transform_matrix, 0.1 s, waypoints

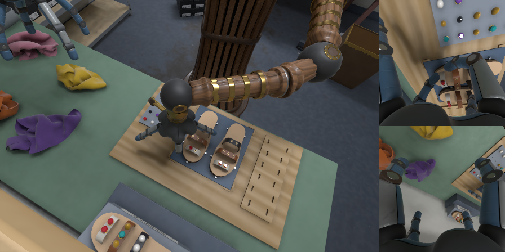R 555 -608 350, 28 1 -96, 47 87 14, 195, tips 0 -110 179, 109 0 179, 0 109 179, -109 0 179. L 695 -214 89, -1 0 -100, -97 -23 0, 21, tips 0 21 163, 146 0 158, 0 -20 162, -142 0 161. Camera 945 -174 743, -42 0 -91, -13 99 6
right matrix: -0.837 0.471 0.278 0.555 0.492 0.870 0.008 -0.608 -0.238 0.144 -0.960 0.350; gripper: 0.195; thumb: 0.000 -0.110 0.179; index: 0.109 0.000 0.179; middle: 0.000 0.109 0.179; ring: -0.109 0.000 0.179
left matrix: 0.226 -0.974 -0.005 0.695 -0.974 -0.226 0.003 -0.214 -0.004 0.004 -1.000 0.089; gripper: 0.021; thumb: 0.000 0.021 0.163; index: 0.146 0.000 0.158; middle: 0.000 -0.020 0.162; ring: -0.142 0.000 0.161

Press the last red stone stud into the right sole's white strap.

right matrix: -0.839 0.467 0.278 0.555 0.490 0.872 0.013 -0.607 -0.237 0.147 -0.960 0.350
left matrix: 0.062 -0.998 0.000 0.685 -0.998 -0.062 -0.001 -0.235 0.001 0.000 -1.000 0.089; middle: 0.000 -0.021 0.162; ring: -0.147 0.000 0.157
